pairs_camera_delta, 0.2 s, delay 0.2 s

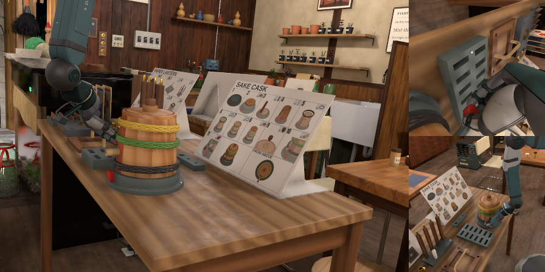R -241 8 1010, 71 63 32, -47 8 88, 8, tips 15 33 124, 21 59 126, 4 54 125. Base. Camera 323, 9 -98 -20

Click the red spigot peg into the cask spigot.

position x=-39 y=+19 z=-90 rotation rx=-3.9 ry=-14.6 rz=-29.0 grip=-8 thumb thumb_x=+1 thumb_y=+10 thumb_z=-3 index index_x=-1 index_y=-8 index_z=-3 middle middle_x=+0 middle_y=-2 middle_z=-1
